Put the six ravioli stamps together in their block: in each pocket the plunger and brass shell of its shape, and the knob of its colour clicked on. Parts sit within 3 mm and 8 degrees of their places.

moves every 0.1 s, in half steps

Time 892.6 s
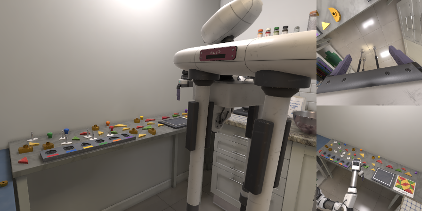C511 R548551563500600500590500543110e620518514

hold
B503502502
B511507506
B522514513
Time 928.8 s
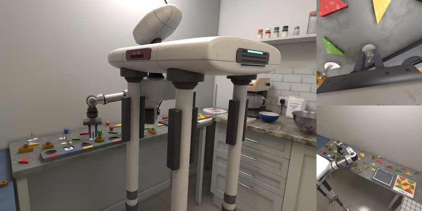C511 R399611545500600500595500531017e485541571

hold
hold
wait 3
R497478495
R492456487
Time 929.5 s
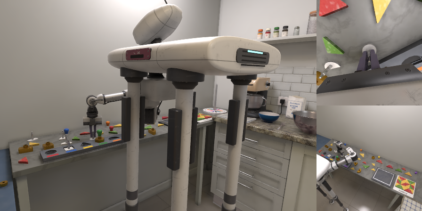C511 R399610545500600500595500531010e485540571

R477438463
R462438437
R449446413
R442460402
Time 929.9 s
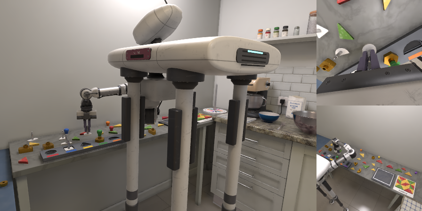C511 R392598534500600500595500531010e476534569

R439470397
R439474397
R440474396
R439474397
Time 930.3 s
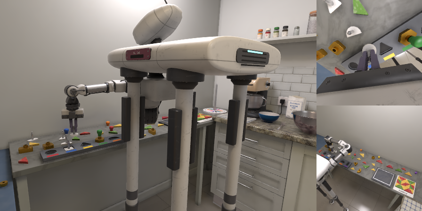C511 R380592513500600500595500531010e456530562

R439476397
R439482399
R443498405500498500500
R450520416
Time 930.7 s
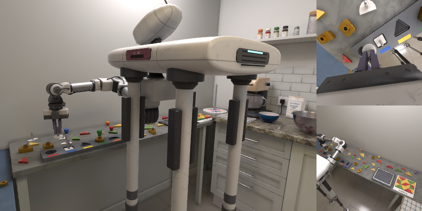C511 R368589493500600501595500531010e437528551

R467548442
R482568471
R496564492
R500548500
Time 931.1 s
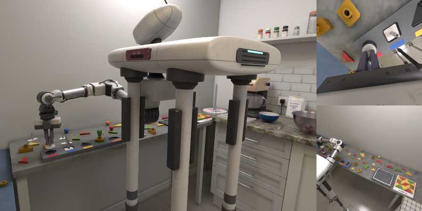C511 R363599485500600501595500531010e429533547

R499524502
R500512500
hold
hold
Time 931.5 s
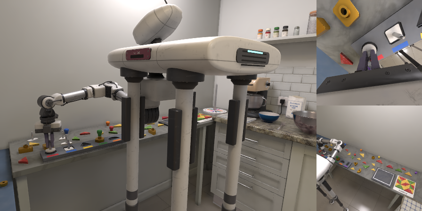C511 R363604485500600500595500532010e428535547

hold
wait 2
R500510500
R500518500
R501520498
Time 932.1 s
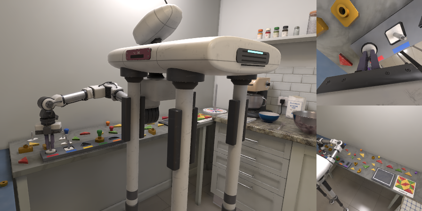C511 R364605485500600501595500532010e428535547

R500514500
R500512500
R500510500
hold
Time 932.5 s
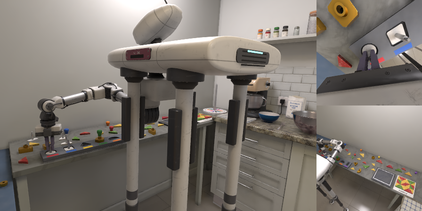C511 R363608485500600500595500532010e428537547

R500502500
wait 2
R500500500500498500518
hold
R500500500500500500500
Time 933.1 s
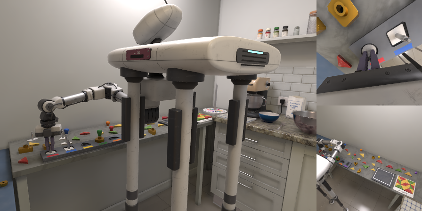C511 R363608485500600500595500532010e428537547

hold
hold
hold
R500490500
R502470501
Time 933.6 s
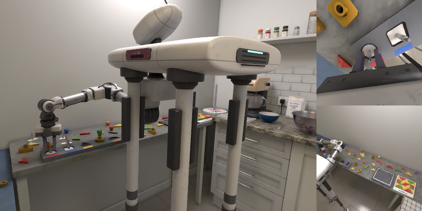C511 R363608485500600500595500532028e428537547

R499444502
R496422505
R487426519500500500509
R472456539500502500500
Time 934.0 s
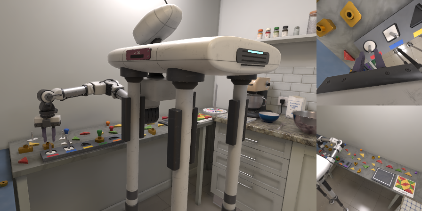C511 R363596486500600500595500532028e430531547

R456496561
R445528575
R444544578
R449550571
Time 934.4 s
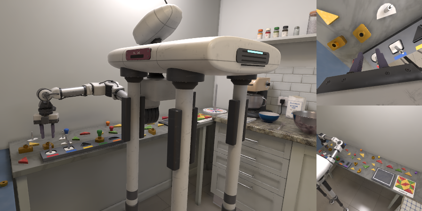C511 R353597500500600500595500531037e429534548

R461544554
R475536536
R487522519499502502500
R495510509
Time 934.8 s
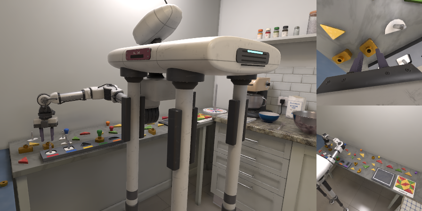C511 R347605508500600500595500531037e428539548

hold
hold
hold
hold
R501508498
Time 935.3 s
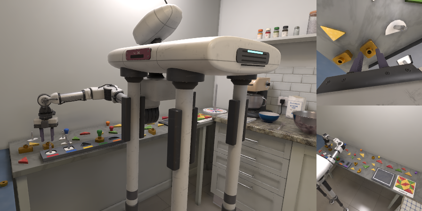C511 R347605509500600500595500530037e428540548

R501516498
R501520498
R500518500500500500463
R498512499
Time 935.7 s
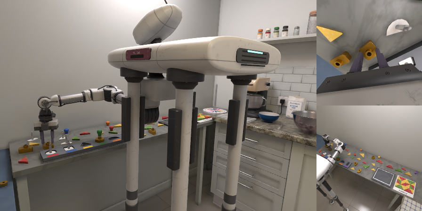C511 R347609509500600500595500530037e428541548

R498508499
hold
hold
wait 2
R502484501
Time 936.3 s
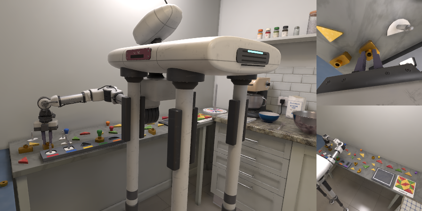C511 R347609508500600500595500530020e428542548

R509466499
R528440492
R549426485500502500500
R570428479500504500500
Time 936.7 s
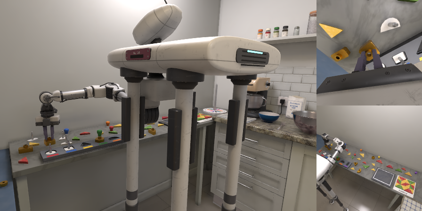C511 R352599507499600500595501530020e432536550

R584440477501506498500
R592454476501508498500
R595462475501508498500
R589474475498506499500
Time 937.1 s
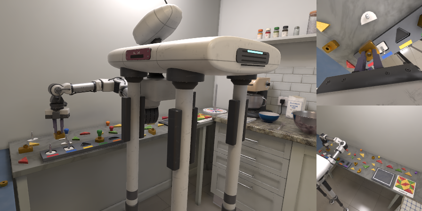C511 R369589502500600501597500525020e443528555

R575488477498504499500
R551504486
R528514492501502498500e513494504
R509514497
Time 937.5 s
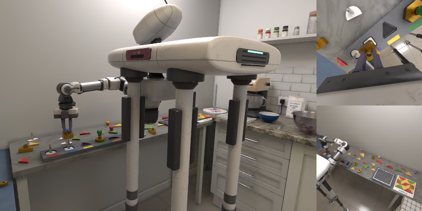C511 R381589499500600500597500523020e449526558

R503508497
hold
hold
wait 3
R498516499
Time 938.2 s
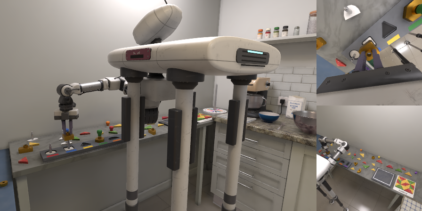C511 R381590499500600500597500523020e449526558

R498532499
R500548500
R500548500
R500544500
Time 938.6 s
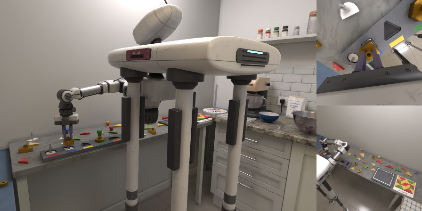C511 R381599499500600500597500523020e448529558

R500536500
R500530500
R500524500
R500512500
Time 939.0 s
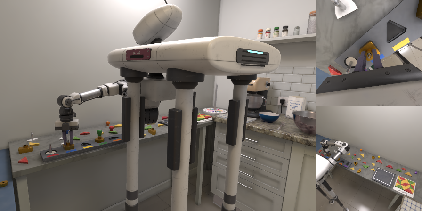C511 R381605499500600500597500523020e446532559

hold
R500500500
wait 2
R500502500500502500518
hold
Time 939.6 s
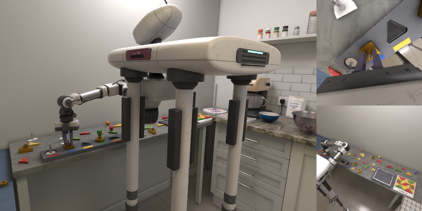C511 R381606499500600500597500522021e446533559

hold
hold
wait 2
R500488500
R500470500
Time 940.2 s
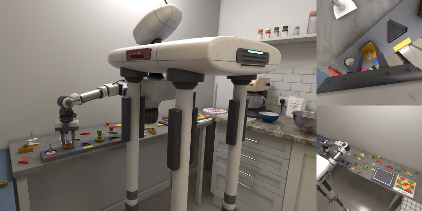C511 R381605499500600500598500522038e446532559

R497446503
R494428511
R482430530500500500490
R465450554500502500500
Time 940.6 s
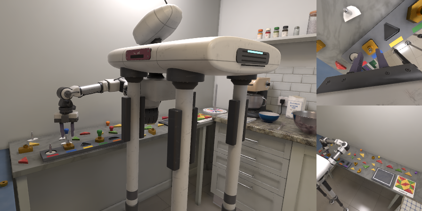C511 R379593501500600500598500522038e449527558

R449480576
R442502590500502500500
R438516595500502500500
R438520595
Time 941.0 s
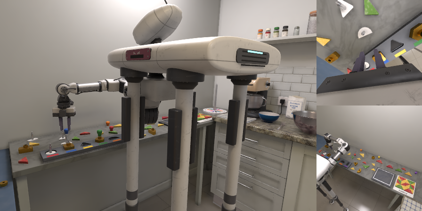C511 R368591518500600500598500521028e449530559

R437522593502502501500
R439524593502504501500
R440524590
R447526581
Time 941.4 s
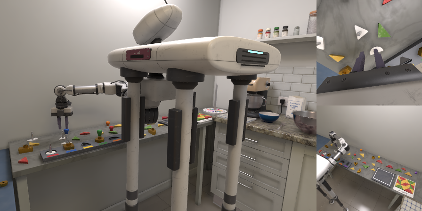C511 R358595534501600500598499519028e444535558

R458524564
R471522541499502502500
R484514522
R493506508
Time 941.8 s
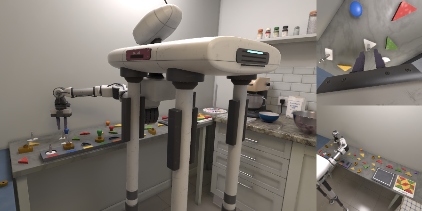C511 R350600546500600499598500518028e440539557

R497502501502500501500
hold
R500500500
hold
hold
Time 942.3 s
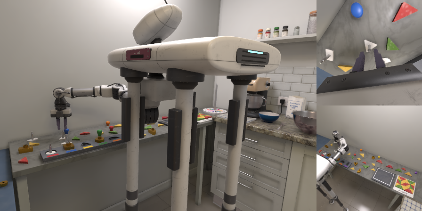C511 R350600546500600500598500518028e440539557

R500520500
R500542500
R500556500
R500550500500500500473
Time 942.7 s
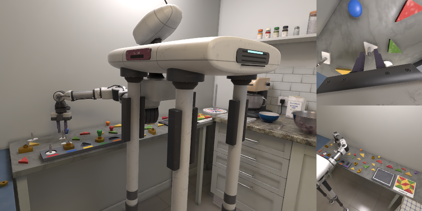C511 R350606547500600500598500518028e440542557

R501532498
R501516498
R500504500
hold
